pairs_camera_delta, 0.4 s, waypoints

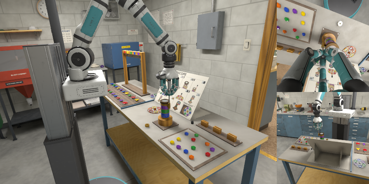R 177 5 949, 6 95 32, 15 -33 93, 11, tips 0 -12 146, 12 -4 146, 8 12 146, -8 11 146, -12 -4 146. Base. Camera 535, -6 -95 -32

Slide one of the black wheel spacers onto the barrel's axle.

position x=+3 y=+38 z=+13 grip=-11 thumb thumb_x=+0 thumb_y=+2 thumb_z=-1 index index_x=-3 index_y=+1 index_z=-1 middle middle_x=-2 middle_y=-2 middle_z=-1 ring ring_x=+2 ring_y=-3 ring_z=-1 little little_x=+3 little_y=+1 little_z=-1
